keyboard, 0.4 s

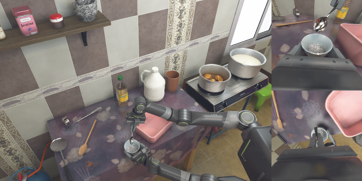R -53 1013 775, -24 97 -10, 96 25 15, 6. L -56 1126 711, -60 27 75, 78 0 63, 95. Camera 1165, -2 67 75, 100 3 0

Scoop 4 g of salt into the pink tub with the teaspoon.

R> x1 L> w1 x8
